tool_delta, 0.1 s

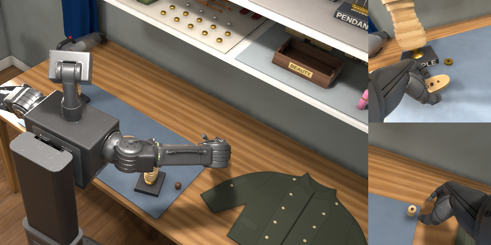R 316 1506 1372, -25 93 28, 75 0 66, 25, tips 13 14 104, 13 65 105, 6 37 62, -9 34 56, -18 33 50. L -455 1576 1609, 43 87 -25, -51 0 -86, 33, tips 13 -8 105, 13 -70 106, 5 -37 62, -9 -34 55, -18 -33 50. Base. Camera 1596, 8 70 71, 99 -11 0

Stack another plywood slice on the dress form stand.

R500500500500500500500t500500500i500500500m500500500r500500500l501500499 L500500502500500500491t500492500i500508500m500500500l500501499 B500500500
